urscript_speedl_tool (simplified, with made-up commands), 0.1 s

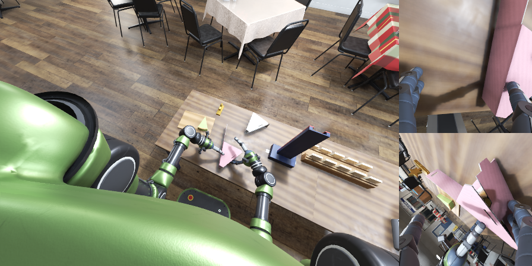R 211 827 317, -52 58 62, -8 70 -71, 126, tips 0 -75 145, 12 74 147, -12 74 146. L 72 873 324, 32 94 -9, 91 -34 -24, 126, tips 0 76 145, 12 -74 147, -12 -74 147. Base. Camera 1655, 0 88 47, 100 0 0

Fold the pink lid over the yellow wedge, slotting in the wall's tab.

right: speedl(in_tool([-0.001, -0.002, 0.009, 0.00, 0.00, 0.00]), a=5)
right: rq_move(0)
right: set_thumb([0.000, 0.000, 0.000])
right: set_index([0.000, 0.000, 0.000])
right: set_middle([0.000, 0.000, 0.000])
left: speedl(in_tool([0.000, 0.000, 0.000, 0.00, 0.00, 0.00]), a=5)
left: rq_move(0)
left: set_thumb([0.000, 0.000, 0.000])
left: set_index([0.000, 0.000, 0.000])
left: set_middle([0.000, 0.000, 0.000])
set_base([0.000, 0.000, 0.00])
